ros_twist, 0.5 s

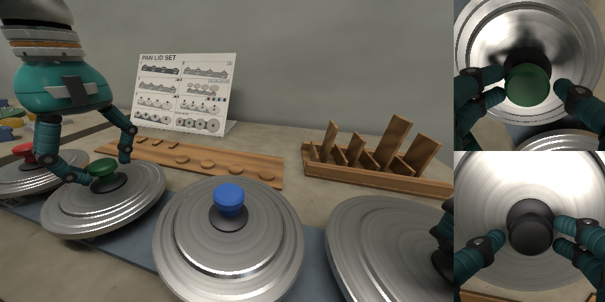R 345 -170 89, 0 -1 -100, -36 93 -1, 43, tips 0 -31 145, 12 30 147, -12 29 147. L 336 292 87, 1 0 -100, 95 -32 1, 43, tips 0 31 146, 12 -29 146, -12 -29 147. Base. Head 19 29. Camera 193 30 233, 83 29 -48, 33 -94 0

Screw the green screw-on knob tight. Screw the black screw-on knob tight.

right_twist: {linear: {x: 0.002, y: 0.002, z: 0.000}, angular: {x: 0.00, y: 0.00, z: 1.95}}
right_gripper: {position: 0.043}
right_thumb: {thumb_x: 0.000, thumb_y: 0.000, thumb_z: 0.000}
right_index: {index_x: 0.000, index_y: 0.000, index_z: 0.000}
right_middle: {middle_x: 0.000, middle_y: 0.000, middle_z: 0.000}
left_twist: {linear: {x: -0.001, y: 0.004, z: 0.002}, angular: {x: -0.01, y: -0.01, z: 2.06}}
left_gripper: {position: 0.043}
left_thumb: {thumb_x: 0.000, thumb_y: 0.000, thumb_z: 0.000}
left_index: {index_x: 0.000, index_y: 0.000, index_z: 0.000}
left_middle: {middle_x: 0.000, middle_y: 0.000, middle_z: 0.000}
cmd_vel: {linear: {x: 0.000, y: 0.000}, angular: {z: 0.000}}
head: {pan: 0.00, tilt: 0.00}
